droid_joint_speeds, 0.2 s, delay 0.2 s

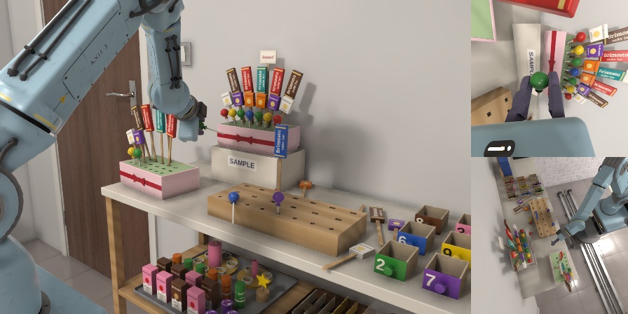R joints 8 39 35 106 35 -31 47, 697 199 215, 84 28 -47, 40 27 88, 26. Torso joints 505. Base. Camera -96 -557 391, 76 60 -25, 62 -78 1

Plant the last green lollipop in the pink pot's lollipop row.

[-0.41, -0.27, -0.54, -0.03, -0.55, 0.75, -1.08, 0.73, 0.000, 0.000, 0.000, 0.00]
